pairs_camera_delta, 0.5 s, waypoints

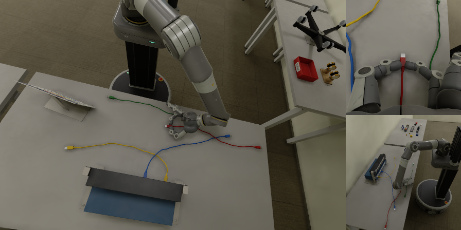R -16 61 866, -84 18 51, -2 -95 30, 6, tips 0 -16 158, 30 122 160, 0 13 160, -30 128 154. Base. Camera 820, 18 -40 -90

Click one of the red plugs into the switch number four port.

position x=-4 y=-3 z=-11 rotation rx=-0.1 ry=-0.1 rz=+0.0 grip=-6 thumb thumb_x=+0 thumb_y=+16 thumb_z=-10 index index_x=+0 index_y=+4 index_z=-4 middle middle_x=+0 middle_y=-26 middle_z=-18 ring ring_x=+0 ring_y=-2 ring_z=+2 | base forward=+0 left=+0 turn_left=+0.0
